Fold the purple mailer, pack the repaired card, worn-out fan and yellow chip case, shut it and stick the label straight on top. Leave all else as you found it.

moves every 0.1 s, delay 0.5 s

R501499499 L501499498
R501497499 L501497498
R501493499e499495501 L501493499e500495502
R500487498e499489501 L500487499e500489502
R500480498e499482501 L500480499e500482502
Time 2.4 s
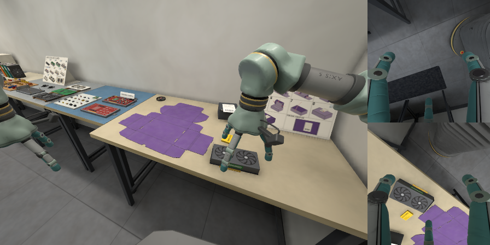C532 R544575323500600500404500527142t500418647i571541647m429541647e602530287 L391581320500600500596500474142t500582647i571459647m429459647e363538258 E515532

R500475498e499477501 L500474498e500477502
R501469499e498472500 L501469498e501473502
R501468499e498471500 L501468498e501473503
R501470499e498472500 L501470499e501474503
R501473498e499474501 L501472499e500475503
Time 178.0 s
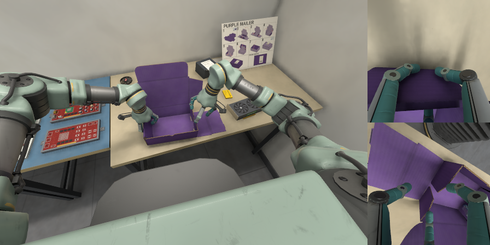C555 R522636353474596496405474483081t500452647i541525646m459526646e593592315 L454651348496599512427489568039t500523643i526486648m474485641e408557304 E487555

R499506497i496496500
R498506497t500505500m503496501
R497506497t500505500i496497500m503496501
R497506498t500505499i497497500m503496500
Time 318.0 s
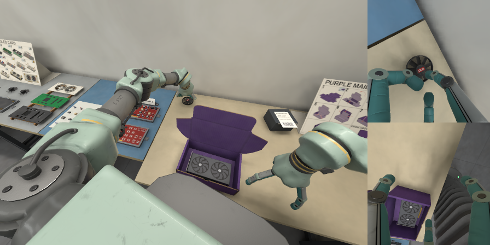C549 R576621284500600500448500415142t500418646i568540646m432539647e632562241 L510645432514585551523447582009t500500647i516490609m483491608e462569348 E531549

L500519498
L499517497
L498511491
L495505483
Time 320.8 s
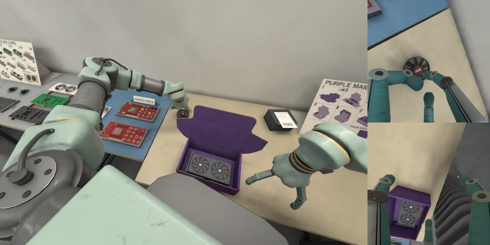C549 R576621284500600500448500415142t500418646i568540646m432539647e632562241 L502641401514585551522447582010t500498646i516490609m483491608e435558347 E531549

Lt500504502i501500504m499499504
Lt500524507i508495521m492495521
Lt500550508i529484537m471483537
Lt500567501i543475534m457475534
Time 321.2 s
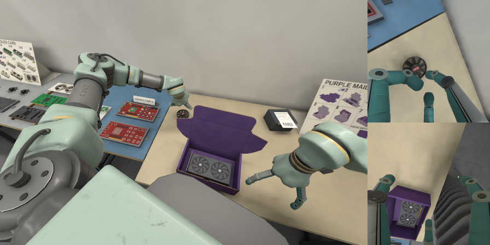C549 R576621284500600500448500415142t500418646i568540646m432539647e632562241 L502637401514585551523447582009t500500647i516490609m483491608e434556347 E531549

Lt500558493i546474517m454474517
Lm470483503
Lt500516494
Li505497499
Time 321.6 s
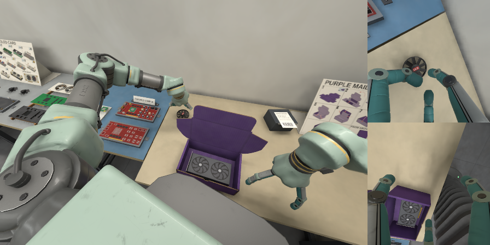C549 R576621284500600500448500415142t500418646i568540646m432539647e632562241 L502637401514585551523447582024t500514651i520488621m480488621e434556347 E531549

Lm499499500
Lt500495500i497502500m504502500
Lt500495500i497501500m504502500
Li497501500
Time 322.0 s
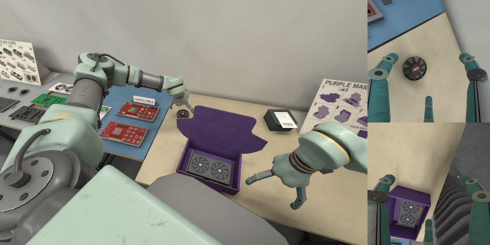C549 R576621284500600500448500415142t500418646i568540646m432539647e632562241 L502637401514585551522447582141t500579648i568461647m431461647e434556347 E531549

Lt500495500i496502500m505503500
Lt500495500i495503500m506503500
Lt500494500i495503500m506504500
Lt500493500i495503500m506504500
Lt500493500i494504500m507504500
Lt500492500i494504500m506503500
Lt500493500i494504500
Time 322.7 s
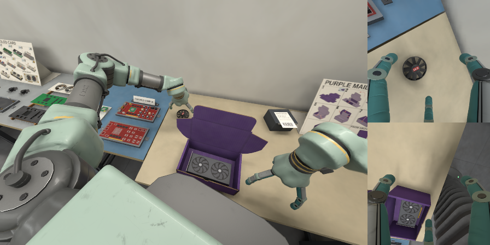C549 R576621284500600500448500415142t500418646i568540646m432539647e632562241 L502637401514585551523447582134t500575647i566462647m436463647e434556347 E531549

Lt500496500
Lt500499500
hold
hold
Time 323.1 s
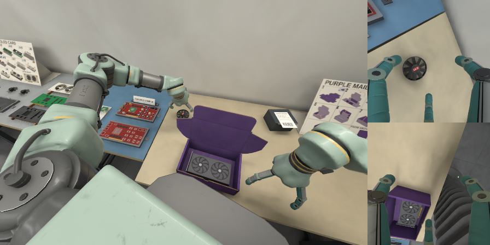C549 R576621284500600500448500415142t500418646i568540646m432539647e632562241 L502637401514585551523447582117t500566647i559466647m444468647e434556347 E531549

L500494499490501504500
L500490499481502507500
L501486499473503509500
L501489498470503509500
L501496497470504509500
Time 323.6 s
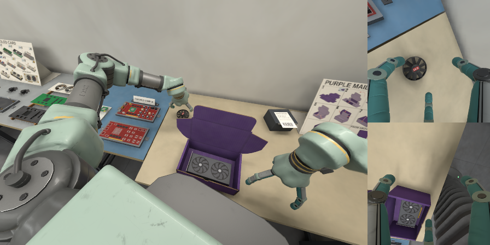C549 R576621284500600500448500415142t500418646i568540646m432539647e632562241 L502637401514585551523447582108t500561647i554469647m446469647e434556347 E531549

L502507497471504507500
L503527496479503505500
L502542497487502502500
L500538497
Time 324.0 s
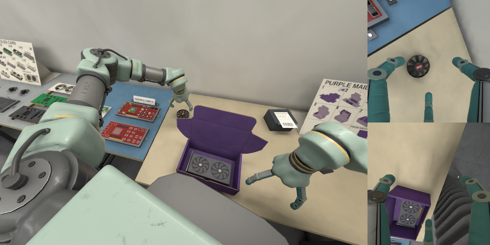C549 R576621284500600500448500415142t500418646i568540646m432539647e632562241 L502635401509593536527462589108t500562647i554469647m446469647e439553348 E531549

hold
hold
hold
hold
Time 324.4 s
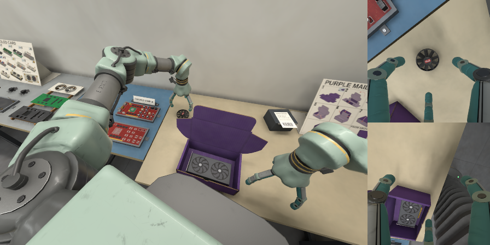C549 R576621284500600500448500415142t500418646i568540646m432539647e632562241 L502637400501600504532495595108t500562647i554469647m446469647e453554350 E531549

hold
L500515501
L500529502
L499534501
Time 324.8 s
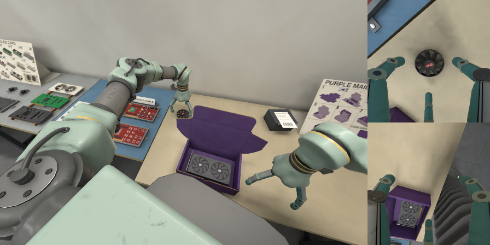C549 R576621284500600500448500415142t500418646i568540646m432539647e632562241 L502647400500600499533500594108t500562647i554469647m446469647e458561349 E531549

L499526500
L499514499
hold
Li499501500
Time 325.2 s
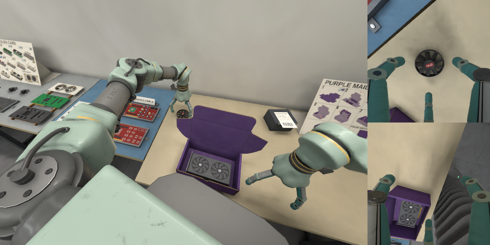C549 R576621284500600500448500415142t500418646i568540646m432539647e632562241 L502648400501600500533500594108t500562647i554469647m446469647e459562350 E531549

hold
Lm502501499
Lm502500499
Lt500496500i496503500m504502500
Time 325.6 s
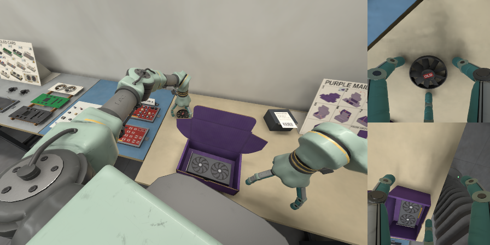C549 R576621284500600500448500415142t500418646i568540646m432539647e632562241 L502657401500600500533500594108t500562647i554468647m446469647e463569348 E531549

Li495503500m505503500
Lt500496500m505503500
Lt500497500i495503500
Li495503501m506503501
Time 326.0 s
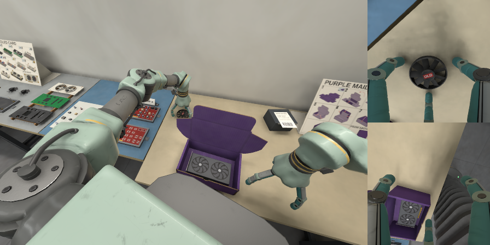C549 R576621284500600500448500415142t500418646i568540646m432539647e632562242 L502657401500600500533500594108t500562647i554469647m446469647e464570348 E531549

Lt500502500i494503501m506503501
Lt500503500
hold
Li495503500m505503500
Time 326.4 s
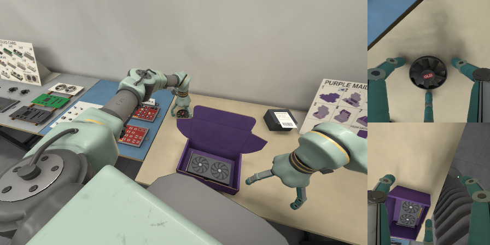C549 R576621284500600500448500415142t500418646i568540646m432539647e632562242 L502658401500600500533500594103t500559647i553469646m449471646e464570348 E531549

hold
Li495503500
Li495503500m505503500
Li495503500
Li494503501
Li494503501m505503501
hold
Lm505503500
hold
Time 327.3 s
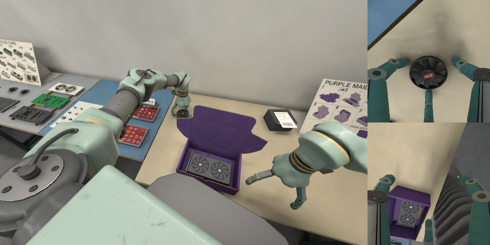C549 R576621284500600500448500415142t500418646i568540646m432539647e632562242 L502658401500600499533501594096t500561647i548472646m455474646e464570348 E531549

Li495503500
Lm504502500
Lm504502500
Li495503500
Lm504502500
Lm504502500
Li495503501
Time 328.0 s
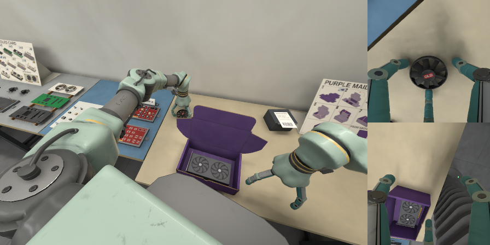C549 R576621284500600500448500415142t500418646i568540646m432539647e632562242 L502657401500600499533501594091t500561647i546474646m459476646e464570348 E531549

Lm500500501
hold
Lt500493500i497502500m503502500
Lt500487500i490506499m510506498
Lt500483499i483510497m517510496
Lt500485499i481511497m518510496
Lt500485498i480512496m517509496
hold
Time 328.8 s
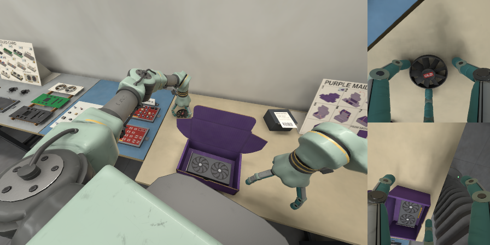C549 R576621284500600500448500415142t500418646i568540646m432539647e632562242 L502657401500600500533500594088t500561647i543475646m461478646e464570349 E531549

hold
hold
hold
hold
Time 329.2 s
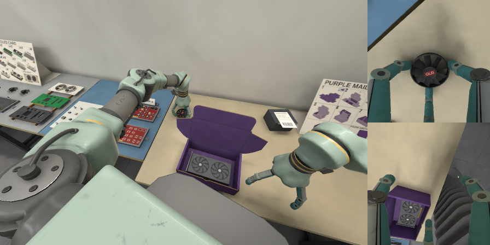C549 R576621284500600500448500415142t500418646i568540646m432539647e632562242 L502658401500600500533500594073t500550646i540477646m467482645e464570348 E531549

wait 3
L500494498
L500484498
L500463498
L499443498
L495431495
L490428493
L483429490
L476432487
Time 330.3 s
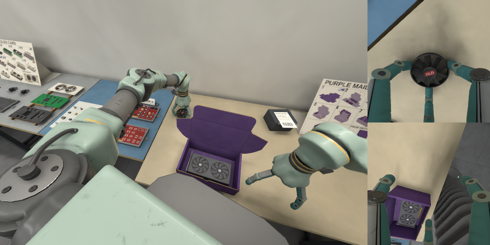C549 R576621284500600500448500415142t500418646i568540646m432539647e632562241 L502657401500600500533500594073t500550646i540477646m467482646e463569348 E531549

L469435485
L465437483
L464438482
L463439481
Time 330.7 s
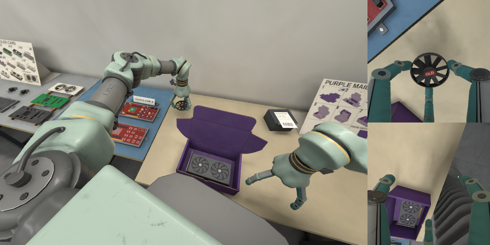C549 R576621284500600500448500415142t500418646i568540646m432539647e632562241 L501637400501600500533500594073t500550646i540477646m467482646e455555350 E531549

L463439480
L463439481e469467481
L464439480e471469480
L465440478
